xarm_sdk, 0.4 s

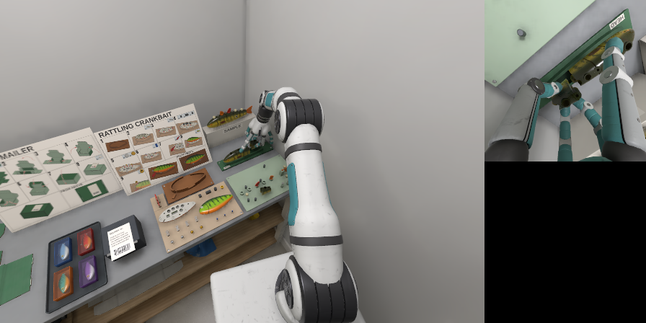R 748 -82 74, 7 19 -98, 96 24 12, 23, tips 0 -22 147, 95 -31 143, 11 15 146, -11 15 146, -89 -29 145. Base. Camera 19 167 814, 63 -16 -76, -25 -97 0
arm.set_servo_cartesian([748.0, -81.9, 74.3, 173.3, -9.8, 105.2])
arm.set_gripper_position(126)
arm.move_thumb(0.0, -21.7, 146.7)
arm.move_index(94.9, -30.6, 143.3)
arm.move_middle(11.1, 15.4, 146.2)
arm.move_ring(-11.1, 14.8, 146.5)
arm.move_little(-89.2, -28.9, 144.9)
base.move(0.0, 0.0, 0.0)

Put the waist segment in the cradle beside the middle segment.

arm.set_servo_cartesian([748.2, -81.3, 70.4, 172.9, -9.6, 105.2])
arm.set_gripper_position(48)
arm.move_thumb(0.0, -6.7, 138.7)
arm.move_index(99.8, -32.6, 139.5)
arm.move_middle(9.1, 4.4, 141.2)
arm.move_ring(-8.8, 2.9, 141.2)
arm.move_little(-89.0, -28.7, 145.0)
base.move(-0.1, 0.1, 0.0)
